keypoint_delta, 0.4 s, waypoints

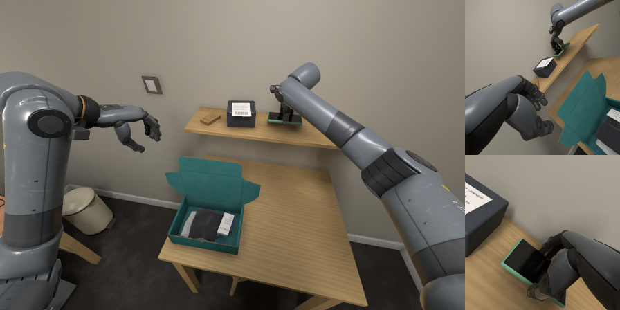R 221 375 660, 0 100 2, 18 -2 98, 65, tips 17 6 124, 27 87 125, 6 87 124, -16 87 121. L -230 289 374, 12 98 17, -55 21 -81, 31, tips 17 -23 123, 26 -71 125, 6 -71 125, -15 -71 121. Base. Head 0 42. Camera 1520, 0 67 74, 100 0 0

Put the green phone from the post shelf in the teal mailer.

R488487342503500514498501486t502520499i499488499m500495499r500498500 L501499499502500504497502497t500500500i500500500r500500500 B500500500 E499500
